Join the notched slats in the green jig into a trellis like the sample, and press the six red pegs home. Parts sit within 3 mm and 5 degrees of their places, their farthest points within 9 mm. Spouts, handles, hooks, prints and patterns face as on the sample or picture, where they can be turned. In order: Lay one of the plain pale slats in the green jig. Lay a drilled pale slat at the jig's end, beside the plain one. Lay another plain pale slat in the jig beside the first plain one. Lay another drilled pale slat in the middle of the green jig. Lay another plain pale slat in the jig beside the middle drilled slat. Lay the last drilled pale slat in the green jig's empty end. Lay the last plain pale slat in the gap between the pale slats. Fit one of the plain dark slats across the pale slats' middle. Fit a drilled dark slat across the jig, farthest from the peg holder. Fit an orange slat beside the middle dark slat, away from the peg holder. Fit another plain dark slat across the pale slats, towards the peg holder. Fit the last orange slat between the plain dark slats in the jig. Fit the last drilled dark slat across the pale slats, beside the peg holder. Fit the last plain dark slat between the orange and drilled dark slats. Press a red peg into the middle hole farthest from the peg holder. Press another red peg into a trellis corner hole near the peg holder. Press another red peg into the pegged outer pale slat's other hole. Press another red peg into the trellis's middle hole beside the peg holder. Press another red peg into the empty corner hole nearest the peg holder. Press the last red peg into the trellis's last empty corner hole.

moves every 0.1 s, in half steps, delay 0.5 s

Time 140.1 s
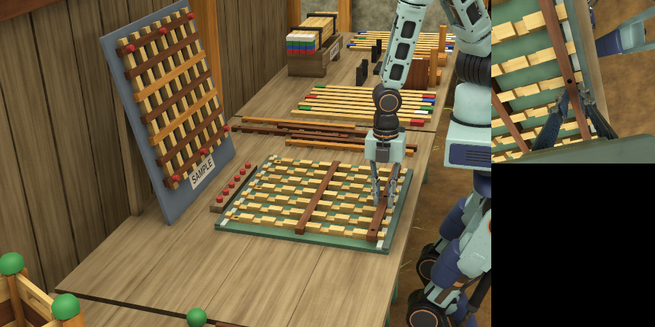C524 R581701632500600500593500463021e608547634

R499502502500502500500
R504502505500504500500
R504504502
R500508500500502500500
R498512499
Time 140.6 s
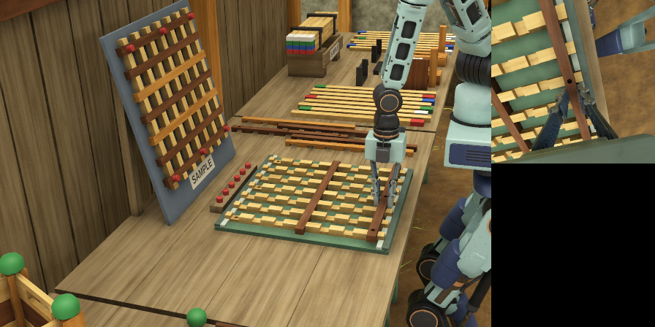C524 R581701632500600500593500463021e608547634

R498516499
R498518499
hold
hold
R498510499
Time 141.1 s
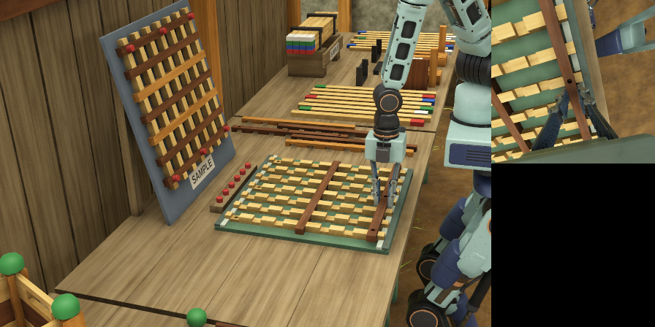C524 R581701632499600500593501463021e607547634

R498504499
R498502499
R498500499500500500510
R498500499500500500508
hold
hold
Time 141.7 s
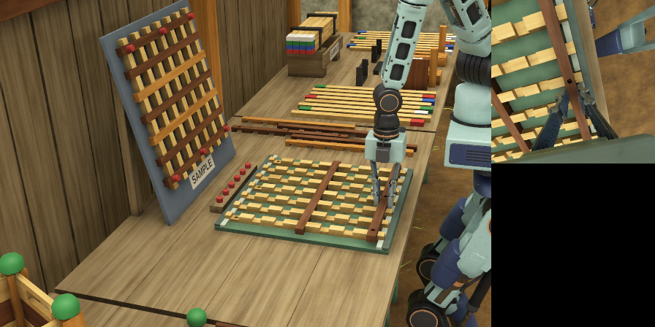C524 R581701632500600500593500463021e608547634

R503498499
R502494501
R500490500
hold
hold
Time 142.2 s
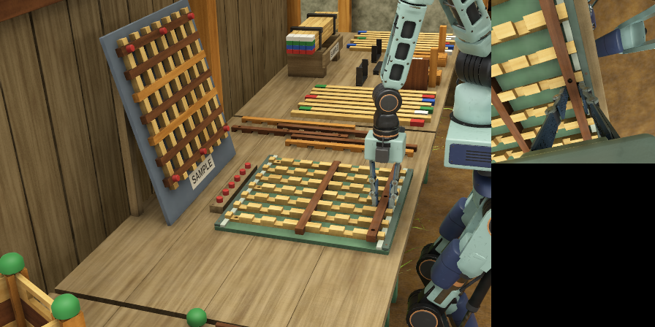C524 R581701632499600500593501463029e608547634

R500500500
R500500500500500500482
hold
hold
hold
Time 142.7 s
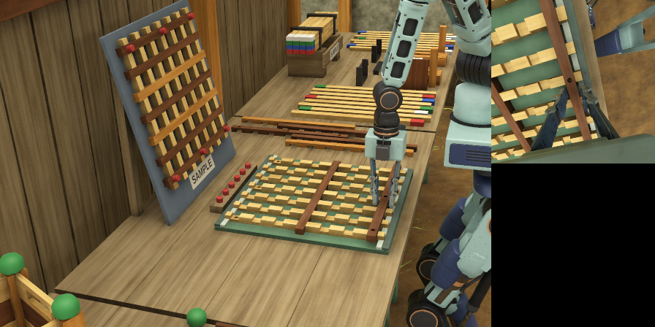C524 R581700632500600500593500463029e609546634

hold
hold
hold
R500498500
R499496502
R501494503
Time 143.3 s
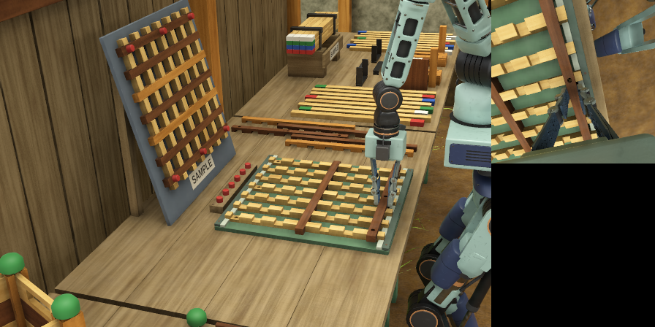C524 R581700632500600500593500463021e609546634

hold
hold
hold
hold
R501500503
R501502503
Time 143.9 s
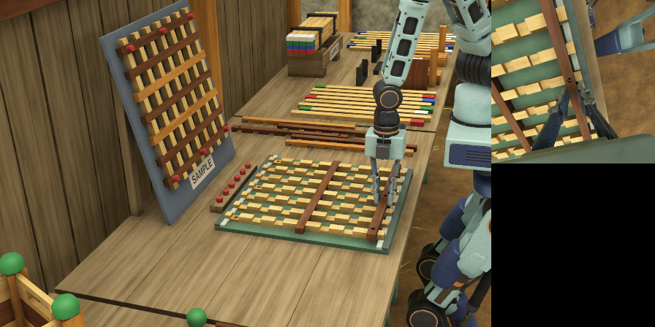C524 R581699632499600499593500463021e610546635

R501504503
hold
hold
hold
R500500504
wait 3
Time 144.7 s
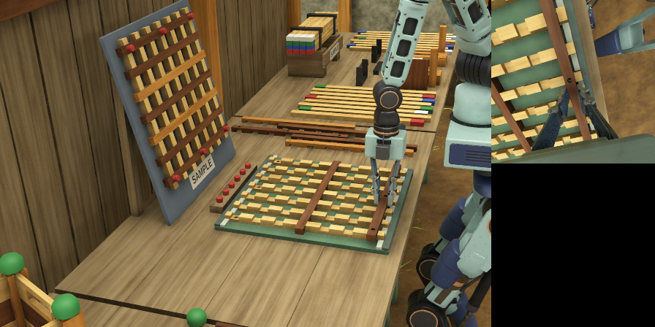C524 R581699632499600500593500463021e610546635

hold
R500502500
hold
R500504500
R500504500
R500506500
hold
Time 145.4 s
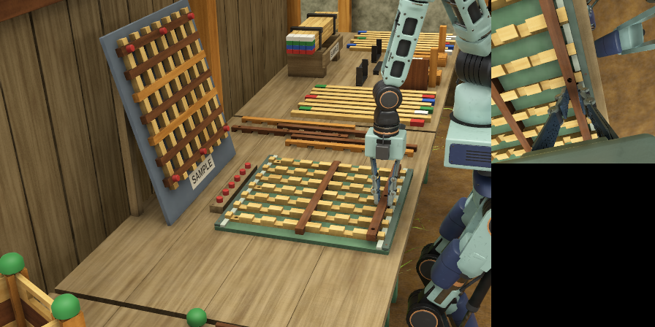C524 R581699632500600500593500463021e609546635

hold
R500502500
R502498501
R500494500
hold
hold
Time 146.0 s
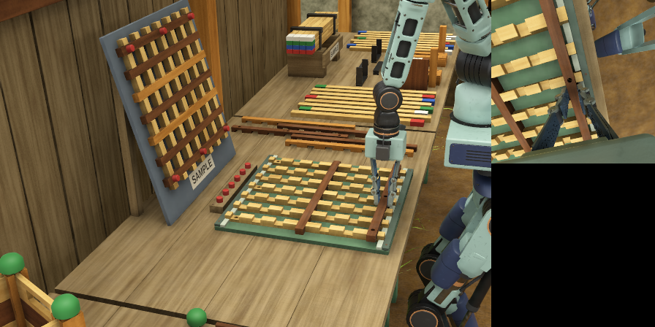C524 R581700632499600500593501463021e609546634

R500498500
hold
hold
hold
hold
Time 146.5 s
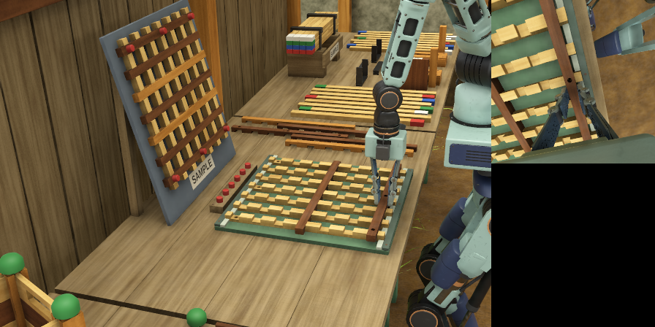C524 R581699632500600500593500463021e610546634

R501500498
R501502498
R500502500
R500502500
R500504500
R500506500
R500506500500500500500
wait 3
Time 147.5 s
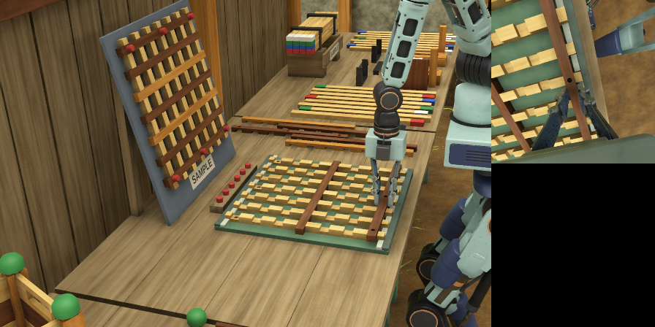C524 R581700632499600500593500463021e609546634

R500502500
R500506500
R500508500
R501508498
R500506500
hold
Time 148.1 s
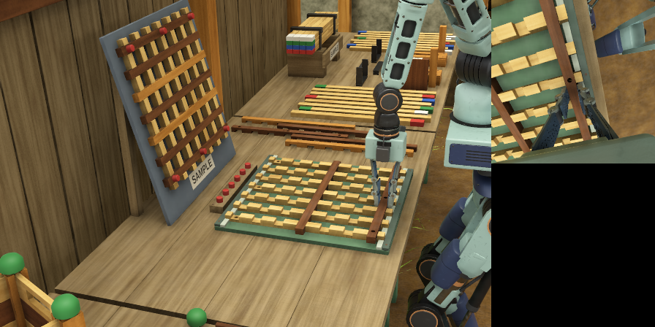C524 R581701632499600500593501463021e608547635

hold
R500504500500500500512
hold
hold
hold
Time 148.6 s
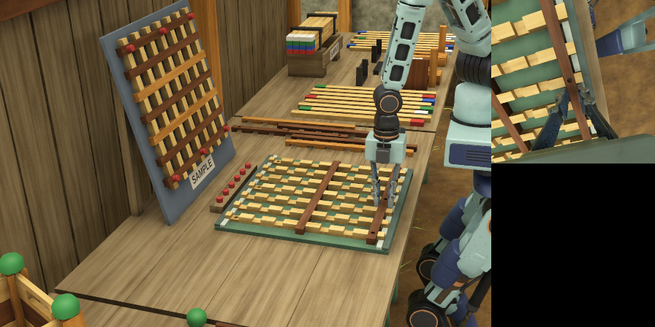C524 R581702632499600500593501463021e607548634

R501492498
R501474498
R499456506500498500500
R498448521500494500500
R495458540500486500500
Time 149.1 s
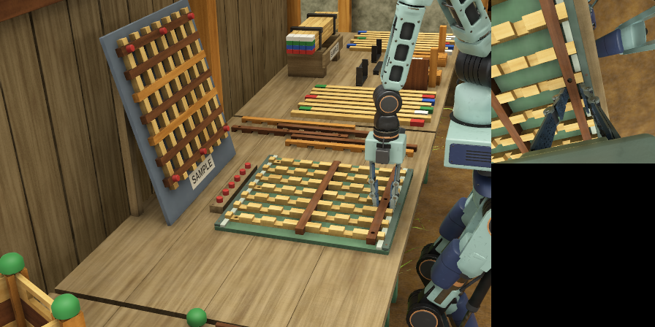C524 R581702632499600500593500463032e607548634

R491478563500476500500
R487494579500468500500
R488500581500464500500
R490500582500462500500
R490500582501462498500
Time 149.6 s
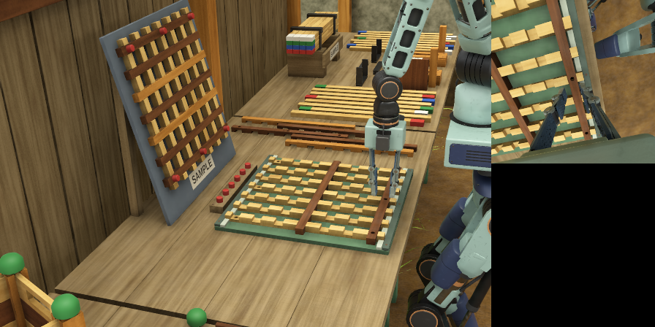C524 R581692636499600500595501469033e617541639

R487500583503462499500
R488502581502462501500
R488502581500460500500
R489500584500460500500
R488500581502462501500
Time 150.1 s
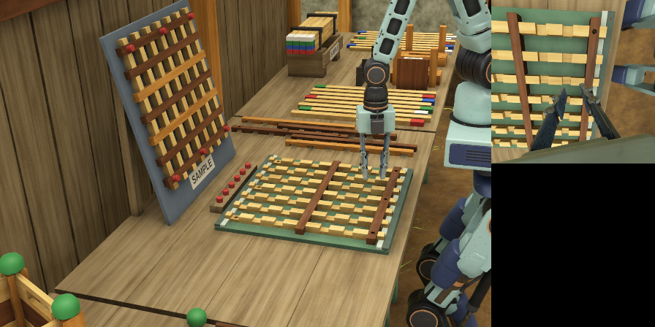C524 R578691659500600499600500502033e613540654

R488500581502462501500
R487500583500460500500
R489500584500462500500
R490500582502462501500
R488500581502460501500
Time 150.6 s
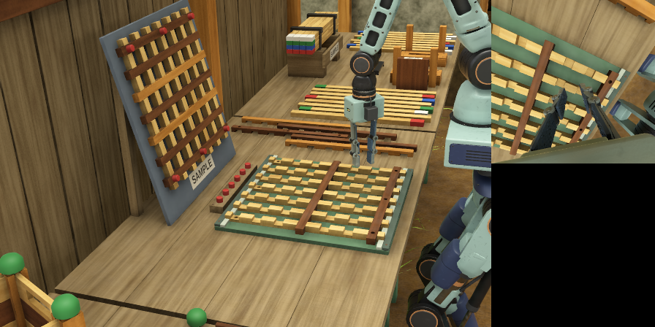C524 R574691681500600499593501537033e610542667

R487500583500460500500
R488502581500462500500
R489500584502462501500
R488500581502462501500
R487502583500466500500
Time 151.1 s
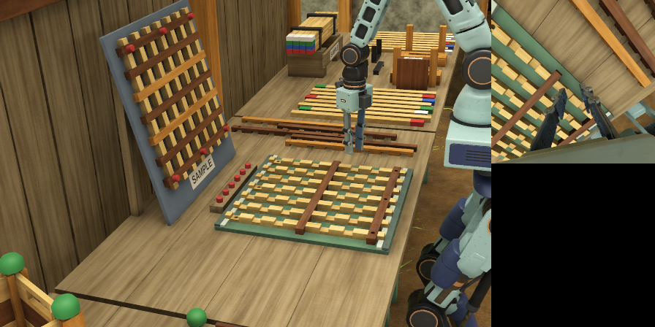C524 R571691704500600500573500569033e608545681

R486506589500470500500
R488512581502480501500
R492518559502490501500
R494516533
hold
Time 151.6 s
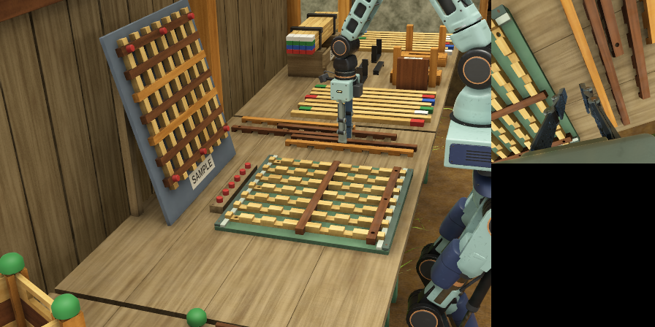C524 R568691725500600500547500588033e608549693

R499502502
hold
hold
R498514499
R496528498
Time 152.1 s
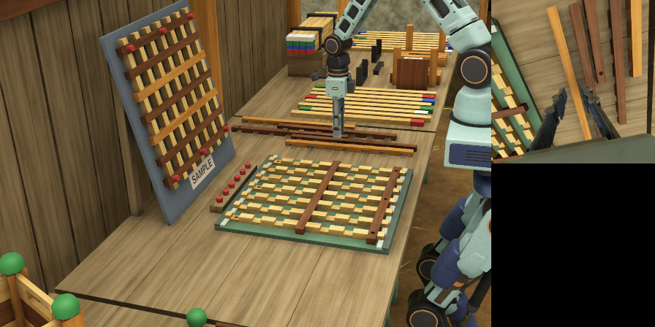C524 R566694741500600500535500594033e606556704

R497540501
R500542500
R500536500499502502500
R500528500
R500514500
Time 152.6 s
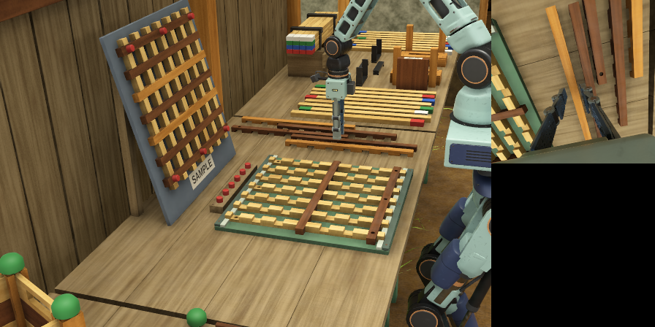C524 R566698741500600500535500594033e605557705

hold
R500500500
R500500500500500500478
hold
hold
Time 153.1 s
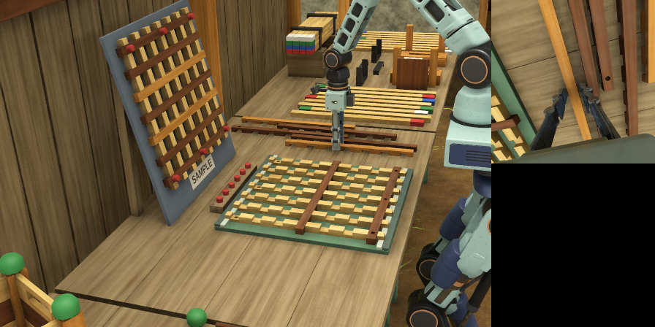C524 R565706741499600500536501593033e602562709

hold
hold
hold
R500496500
R500480500
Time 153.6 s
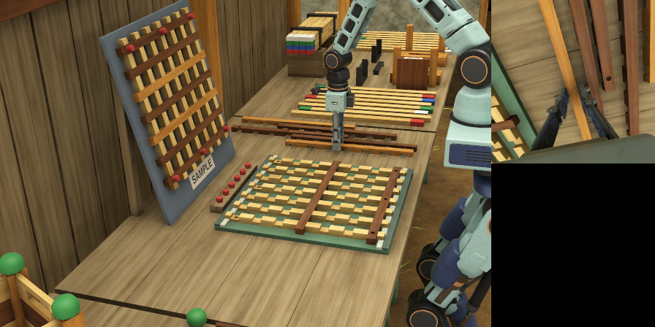C524 R566706741499600500536501593022e602562709

R500462500
R499446493500496500500
R498440481500492500500
R496454460501482498500
R492476440501474498500
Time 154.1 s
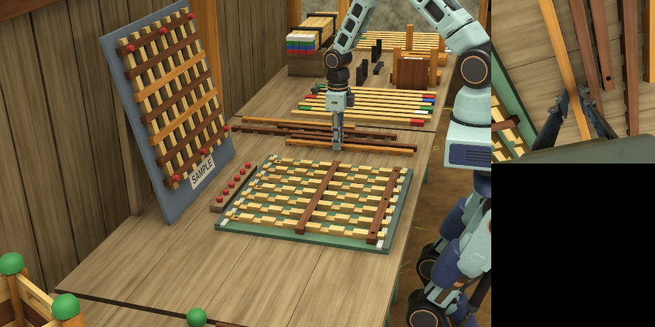C524 R565704741499600500536501593021e602561708

R490492427500468500500
R490498423498464499500
R491500426498462499500
R491500426498462499500
R491500426498462499500
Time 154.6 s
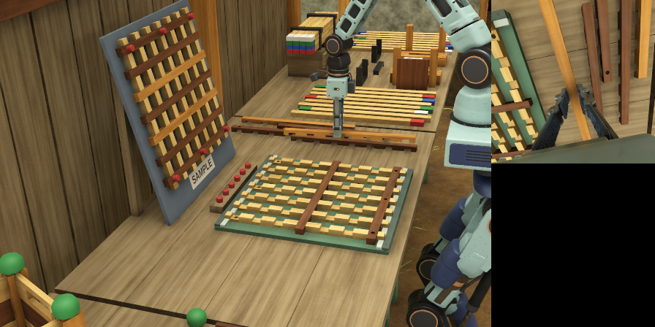C524 R564692733499600501523500597021e607552700

R489498425500462500500
R490498423500462500500
R493500422498462499500
R492500424497464501500
R490500427499462502500
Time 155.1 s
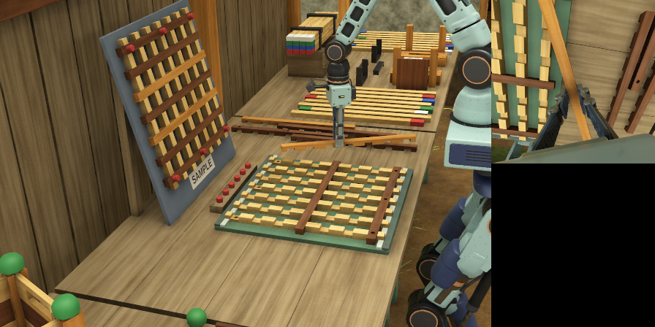C524 R562692712500600500488500599021e607549692

R491500426500462500500
R490500423500462500500
R489500425500464500500
R490500423498462499500
R492500424498462499500
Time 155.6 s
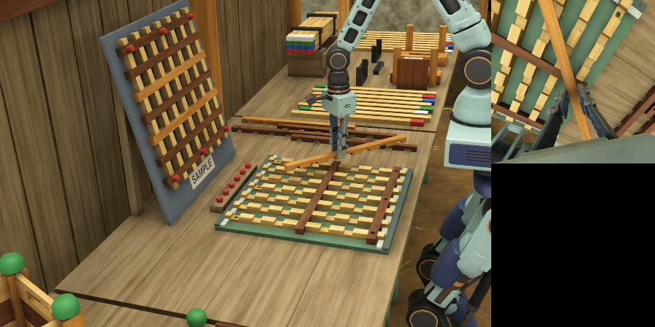C524 R559692691499600500453500588021e605547685

R491500426500462500500
R491500426500464500500
R490500423500464500500
R489506420500468500500
R488512418499472502500
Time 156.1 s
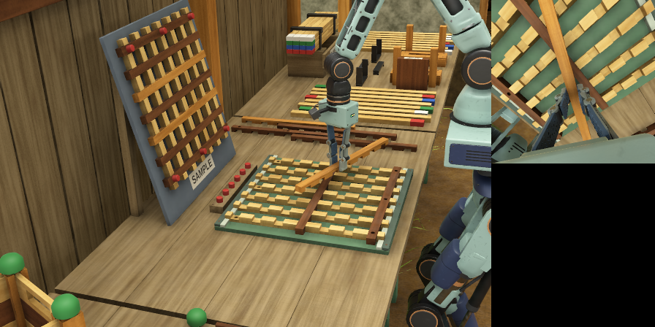C524 R556692669500600500425500566021e602547677

R491520435497484501500
R494522459
R498516481500500500500
hold
hold
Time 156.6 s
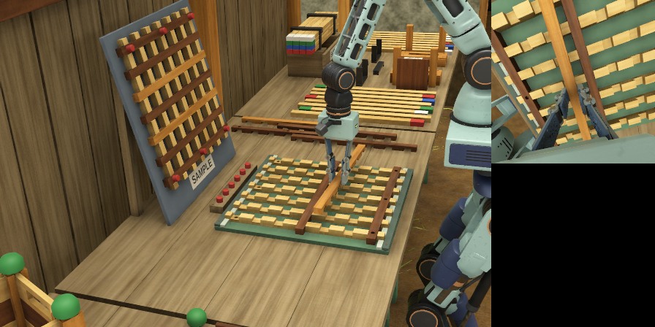C524 R553694647499600500408499538021e597550668

hold
R498504499
R499508497
R501508498
R501508498
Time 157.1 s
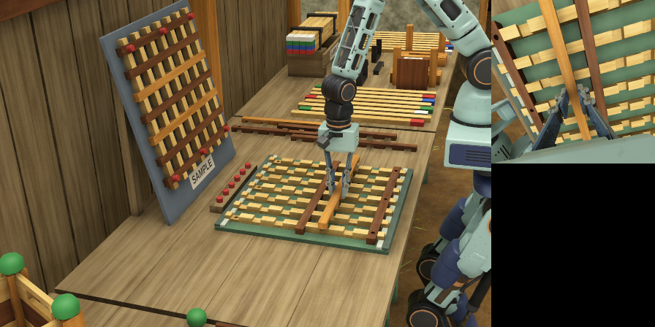C524 R553697642499600500407499536021e593552665

R500508500
R500510500
R500512500
R500516500
R500518500
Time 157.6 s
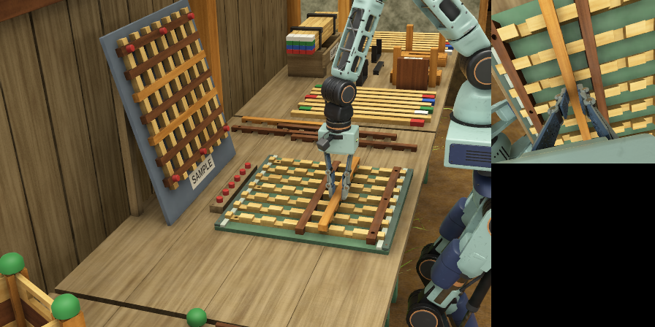C524 R553699641499600500407500536021e592553664

R500518500
hold
hold
hold
R500502500500500500511
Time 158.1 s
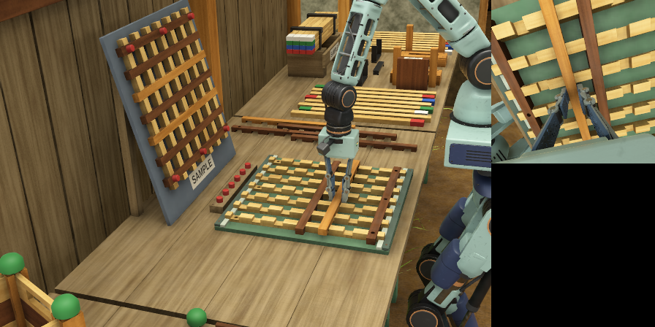C524 R553701641499600500407499536021e590555663

hold
hold
hold
R499496502
R499482502
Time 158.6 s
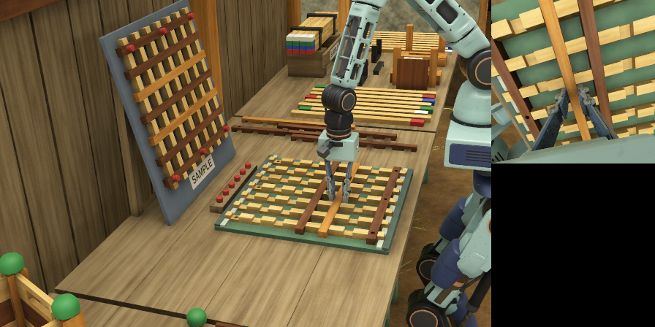C524 R553703641500600500407500536022e589556663

R499464502
R503450508499504502500
R504446522500506500500
R509462547500512500500
R512482569498522499500
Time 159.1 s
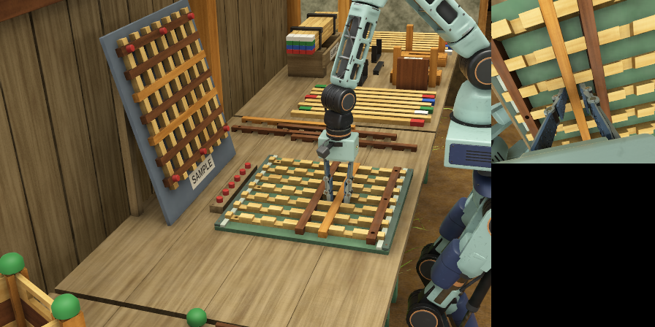C524 R553702642500600500407500536032e590555663

R514494583498530499500
R515498590500534500500
R515500593501536498500
R518500592501536498500
R516500596500538500500
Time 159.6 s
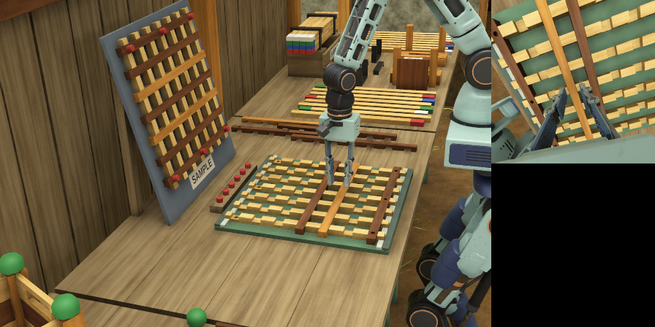C524 R554691652499600499411499546032e600548670

R515500593500538500500
R515500593503536499500
R514500595503536499500
R515500593500536500500
R516500591500538500500
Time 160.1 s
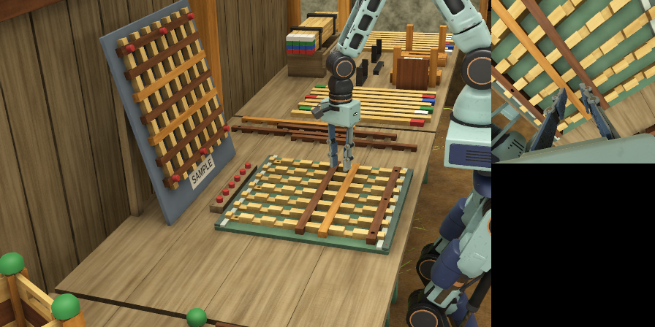C524 R559691677499600499432500573032e605546680

R515500593501538498500
R514502592501536498500
R516502596502536501500
R515500593502536501500
R515500593500538500500
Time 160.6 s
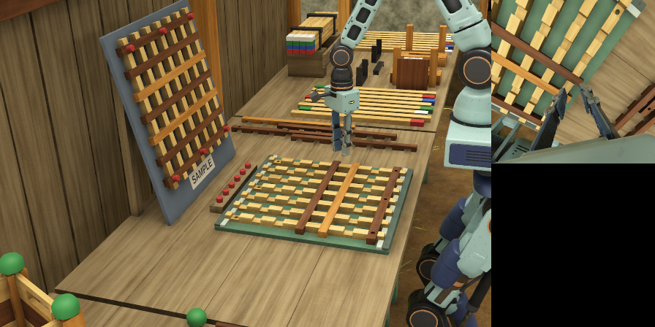C524 R563691703499600499461500592032e609547690

R515500593500538500500
R515500593503536499500
R515500593503536499500
R515502593500536500500
R516502596500534500500
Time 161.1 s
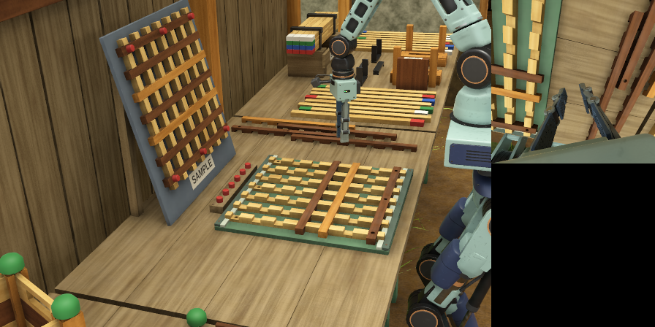C524 R568691729499600499496501600032e611550700

R515504593502528501500
R514508588502518501500
R511514566502508501500
R507518544
R503512520
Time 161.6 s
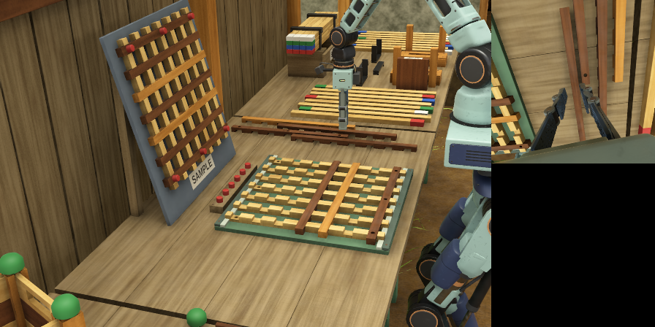C524 R572691755499600499530501595032e612557711

R500504504501500498500
hold
R498500499
R500502500
R500514500
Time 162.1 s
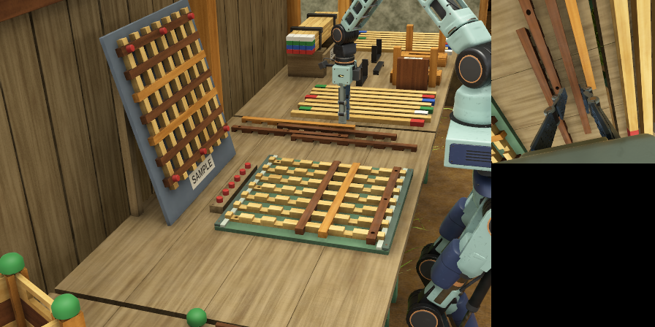C524 R575694771499600499538501592032e612564719

R498530499
R497538501
R499540502
R500536500
R500528500
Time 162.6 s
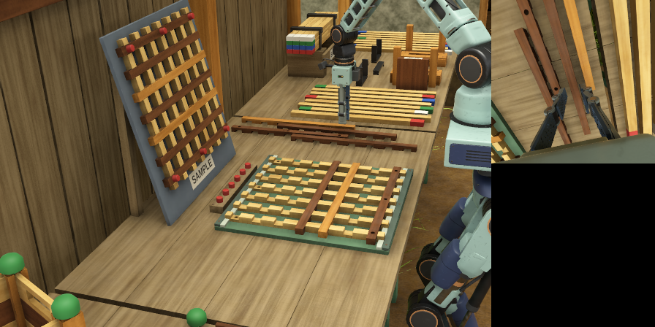C524 R575696771500600500538500592032e611565719

R500516500
hold
hold
R501500498502500501479
hold
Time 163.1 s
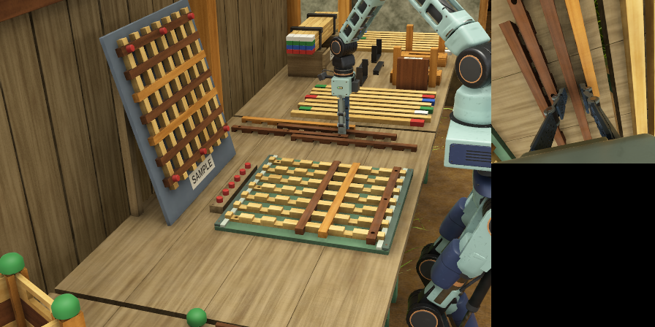C524 R574705771500600500538500592032e609570723

hold
hold
hold
hold
R499496502
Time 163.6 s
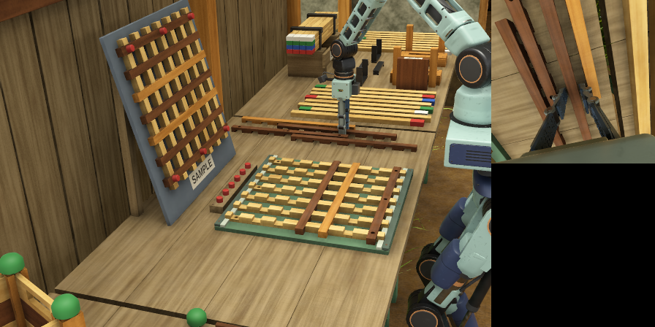C524 R575706771499600501538500592022e608570723

R499480502
R498462499
R496446494500498500500
R492442485498494499500
R481454468500488500500
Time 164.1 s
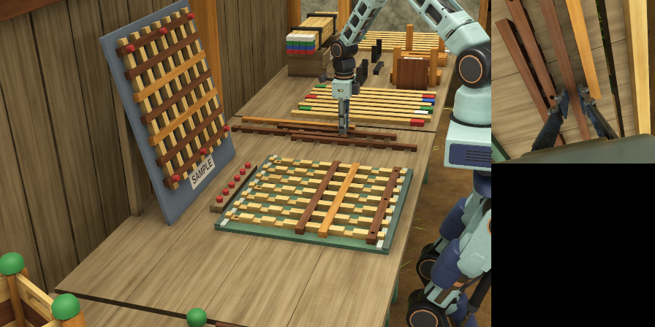C524 R574706771499600500538500592021e609570723

R470474449500480500500
R461488435500472500500e497480476
R459496430498466499500
R459500430497464501500
R458500429499464502500
